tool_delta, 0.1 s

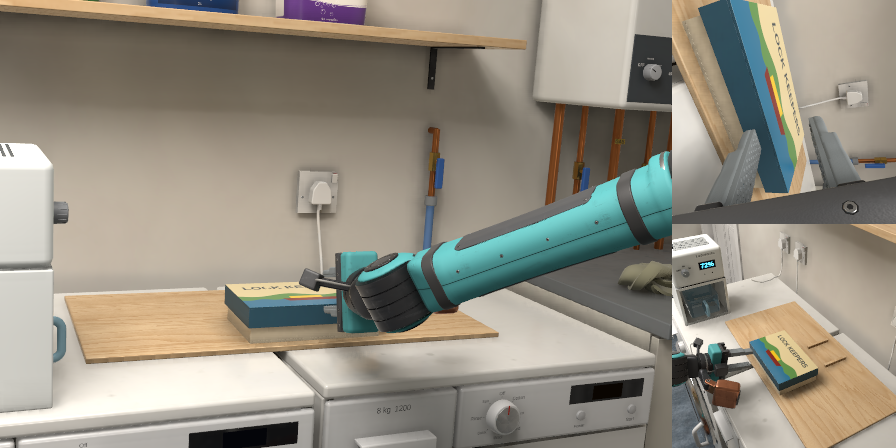R 15 326 1262, -35 25 90, -9 -97 23, 43. Base. Camera 428, 1 17 98, 100 -6 0

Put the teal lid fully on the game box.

R500518484500500500500 B500500500
